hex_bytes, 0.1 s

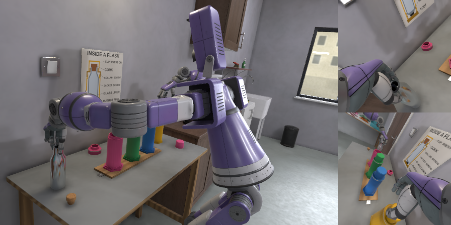R 17 275 1357, 0 100 0, -89 0 -45, 47, tips 15 16 124, 24 78 125, 6 78 125, -10 41 66. L -390 399 790, 0 100 0, 69 0 -72, 32, tips 15 -22 124, 23 -69 126, 6 -68 125, -10 -40 66. Base. Camera 571, 3 24 97, 99 -13 0

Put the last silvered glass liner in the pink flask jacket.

8008008008008008008388008008008008008008008008008008008008008007EC800800800D658007F27FA80080080080080E7FF8008007F3800800800
